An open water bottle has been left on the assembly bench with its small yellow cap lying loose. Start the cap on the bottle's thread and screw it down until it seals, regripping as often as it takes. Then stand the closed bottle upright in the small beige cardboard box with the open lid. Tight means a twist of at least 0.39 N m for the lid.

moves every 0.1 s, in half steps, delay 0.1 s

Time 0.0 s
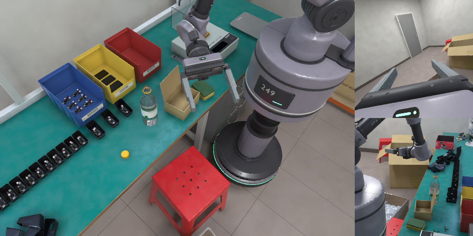C556 R530635353522516404402508480110e549552422

hold
R494510501503492513500
R484528501512478533500
R475542501518462551500
R471550504524452564500
R468552506526446571500
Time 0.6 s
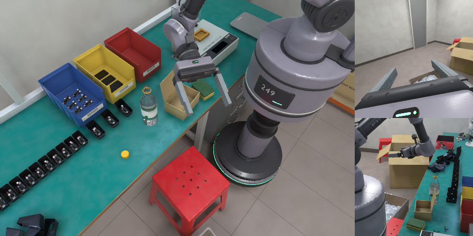C556 R526642354534533412410484459110e548554419

R468550508528442571493
R467548510528440571500
R467546510529438569489
R467544510529434567500
R465542509528430563496
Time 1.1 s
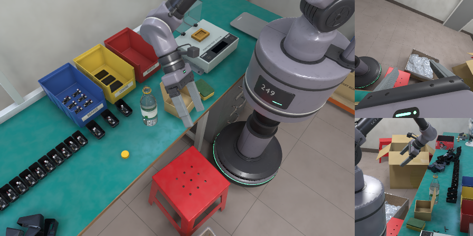C556 R517655356539576448470457415099e550553409

R463540511529426559500
R463538511529424557496
R463536509528422553500
R463536509529418547495
R462536508530416543500
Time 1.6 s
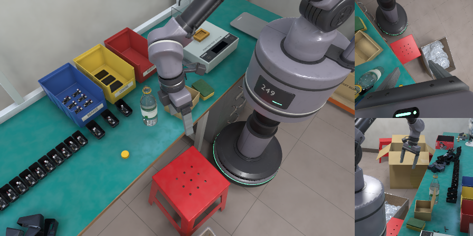C556 R507666359514599490552484416086e555553396

R462534507529414539496
R462532505530412535500
R460534504530412531495
R461536502529410526500
R461536500531408521495
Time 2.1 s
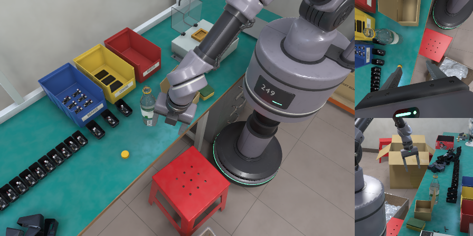C556 R496675360479597514596523484077e559556386

R462538498531408519500
R460542498530408514494
R458546497531408510500
R455550499533408511500
R451556498537412510500
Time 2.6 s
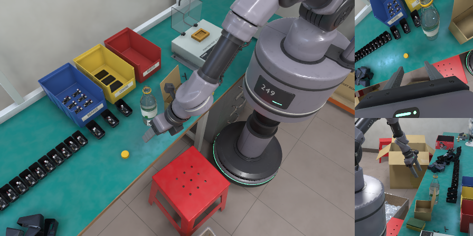C556 R484686359455589510568526569066e556563382

R445564497543418511500
R445566497538430512500
R449564500530446512500
R457556501518466510500
R465548501
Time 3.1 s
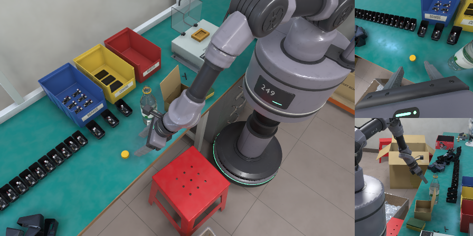C556 R470703358443582505510500600066e548580380

R475538501499500504500
R483528503
R491518502
R496508501
R498502500500500502500
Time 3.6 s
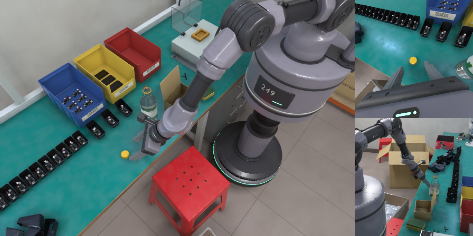C556 R465711358441581505508500600066e545591380

R500502500
hold
hold
R498502502
R485514501
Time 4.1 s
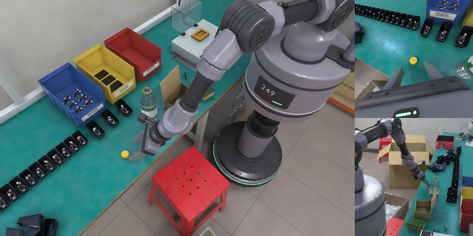C556 R465711358440580505508500600066e545592380

R473528503500500500489
R467532501
R467532499500500500483
R472528498
R476522499498500502488
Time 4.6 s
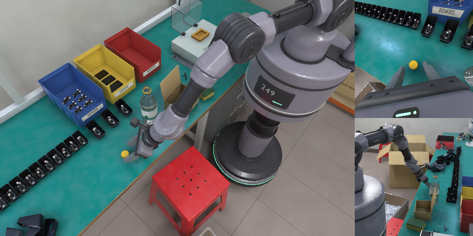C556 R458719359441581505508499600049e543602382

R482514500
R488510500
hold
hold
hold
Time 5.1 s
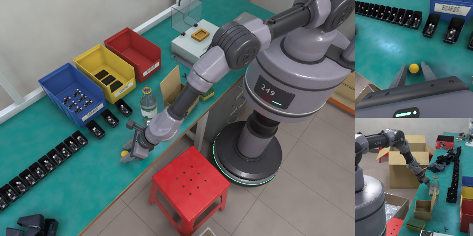C556 R455722359440580505508500600046e542609383

R500500500500500500460
R500500500500500500460
R500500500500500500460
R500500500500500500460
hold
hold
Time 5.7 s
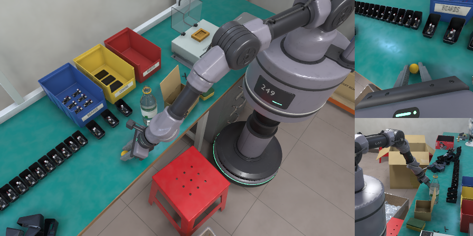C556 R455722359440580505508500600030e542609383

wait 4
R500474500
R500446500
R503424505
R505412507502504498500
R506404511502510498500
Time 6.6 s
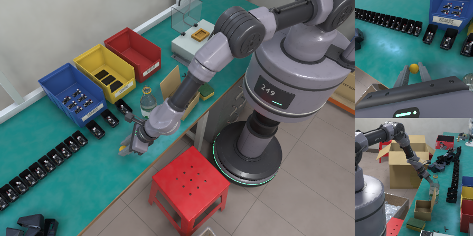C556 R455710359440580504508501600030e542599383

R509402516500516498500
R511402525500520498500
R516406532502522498500
R521410539502524498500
R525414548502524498500
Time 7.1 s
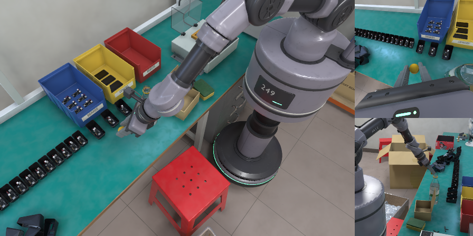C556 R458684365442580514523501597030e547576385

R531422559500526498500
R535432568500526498500
R540448575502524498500
R541462580502522498500
R539476577502518498500
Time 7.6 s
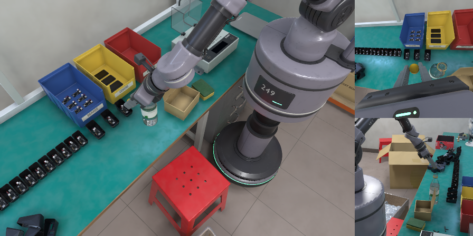C556 R467665382446580525543501590030e554557392

R537486571502514498500
R530496561502510500500
R526500550500508500500
R521502539
R515504528
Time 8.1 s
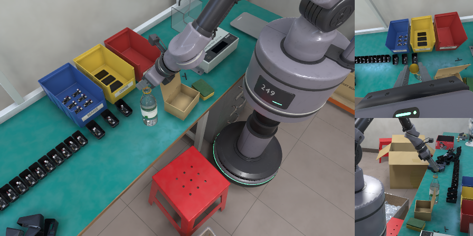C556 R475663399448580530552501586030e558549399

R507508514
R503512505
R500512502
R500510500
R500506500
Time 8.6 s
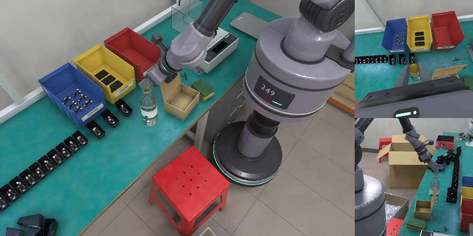C556 R476666402449580531552500585030e557548401

R500504500
hold
hold
hold
R501502496
R502504492
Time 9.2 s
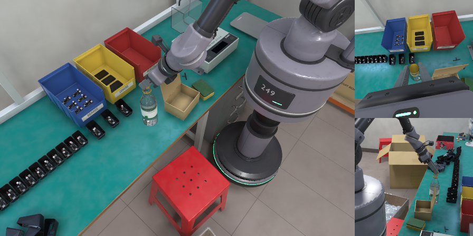C556 R477666402449580531552501585030e557549400

R501506494
R501506496
R500506498
R500506500
R500506500
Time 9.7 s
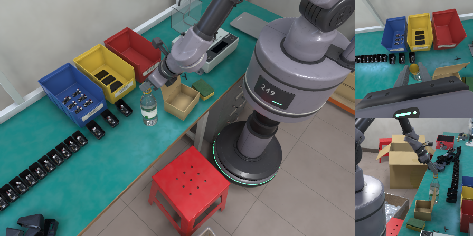C556 R477668400449580531552501585030e556550399

R500506500
R500506500
R500508500
R500508500
R500508500
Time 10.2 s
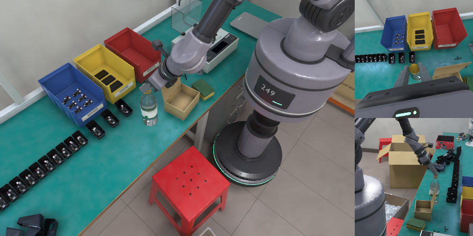C556 R477670400449580531552500585030e556551399

hold
hold
hold
R500500500500500500516
hold
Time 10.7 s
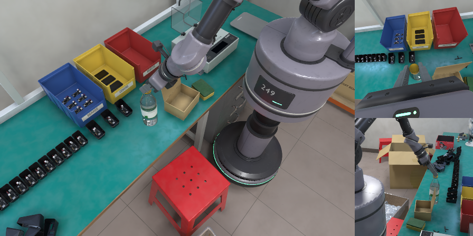C556 R477670400449580531552500585030e555552399

hold
hold
hold
hold
R502502500498498491500
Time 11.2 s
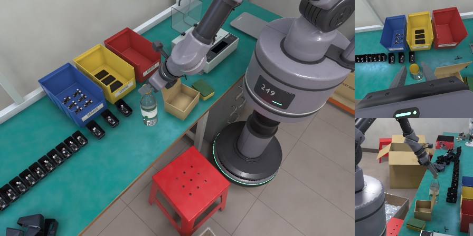C556 R477670400449580531552500585046e555552399

R502504500492494480500
R500504502487490473500
R500502500486488469500
R500502498484490468500
R500504498484490468500
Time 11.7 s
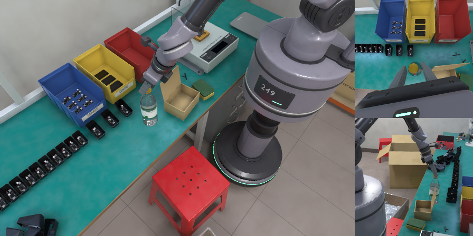C556 R477671401465591521545497589046e554551404

R500504498484488468500
R503504496482488468500
R503504496482490468500
R502502498484490468500
R502502498487490475500
